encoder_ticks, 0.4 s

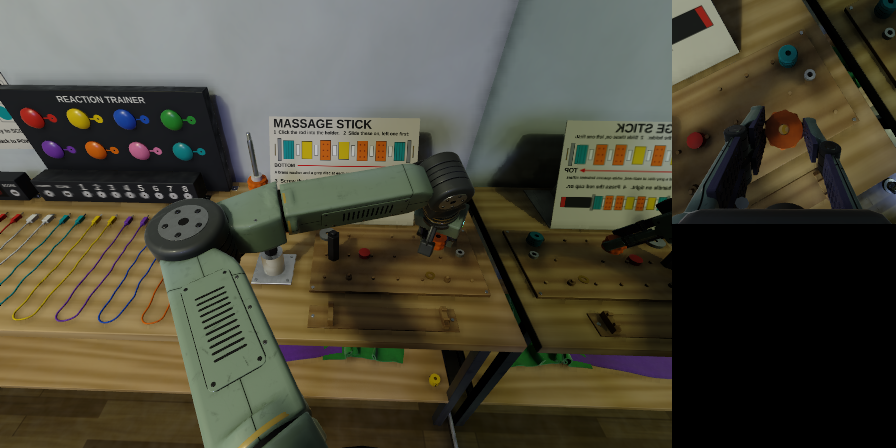R joints -50 93 85 115 107 73 130, 777 -103 136, 47 -16 -87, -33 -95 0, 39. Torso joints 616. Base. Head 11 42. Camera 238 17 623, 73 15 -67, 20 -98 0
1484,3110,3016,3362,3266,2882,3529,39,616,0,0,2048,2179,2523

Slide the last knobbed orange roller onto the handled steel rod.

1358,3173,2914,3376,3167,2954,3511,33,617,0,0,2048,2178,2523
